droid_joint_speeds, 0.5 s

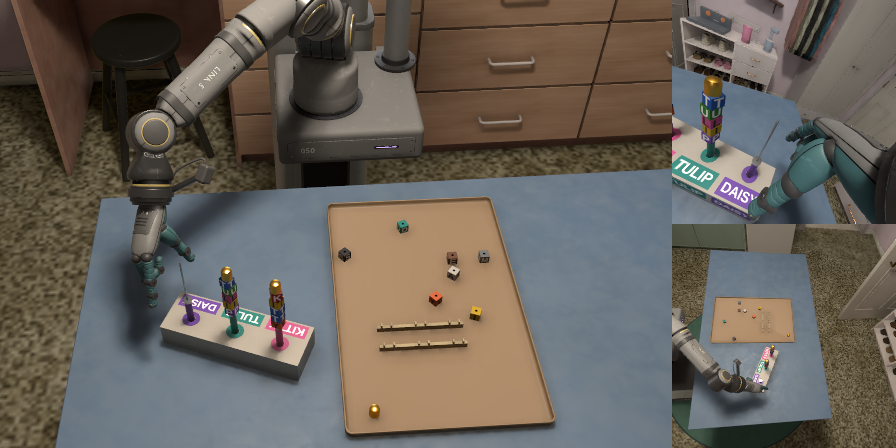R joints 12 44 -35 74 -116 -44 146, 592 -265 960, 17 29 -94, 87 -50 0, 60, tips 13 -10 103, 13 89 104, 5 37 66. Torso joints 515. Base. Camera 1371 -81 1852, -70 5 -71, 8 100 0

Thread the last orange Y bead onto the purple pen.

[0.00, -0.08, -0.06, -0.05, -0.05, -0.11, 0.12, 0.50, -0.001, 0.027, 0.002, 0.000, -0.030, 0.004, 0.000, 0.000, 0.000, 0.000, 0.000, 0.000, 0.000]
